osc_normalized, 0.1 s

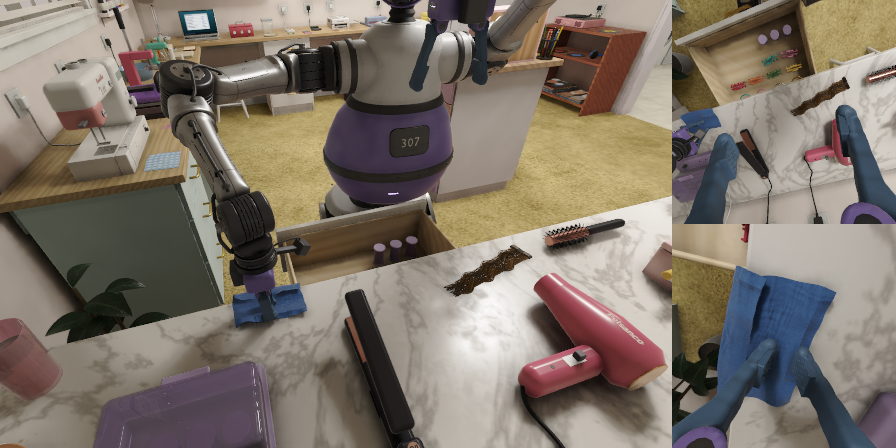R 544 -432 187, 1 0 -100, 100 2 1, 16. L 439 -72 537, 0 0 -100, 0 100 0, 100. Camera 971 -383 694, -78 16 -61, 23 97 -3

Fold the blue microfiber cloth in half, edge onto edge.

[-0.052, -0.010, 0.000, 0.000, 0.005, 0.003, 0.68, 0.000, 0.000, 0.000, 0.000, 0.000, 0.000, -1.00]
